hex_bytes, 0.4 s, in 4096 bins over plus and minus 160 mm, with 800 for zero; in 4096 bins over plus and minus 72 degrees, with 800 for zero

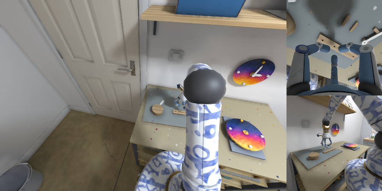R 274 612 453, 1 100 0, 99 -1 -12, 25, tips 0 -20 133, 18 10 132, -17 10 132. Base. Camera 685, 0 74 67, 100 0 0

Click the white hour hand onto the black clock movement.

A793F78038027F97EAD39800800800800800800800800800800800800
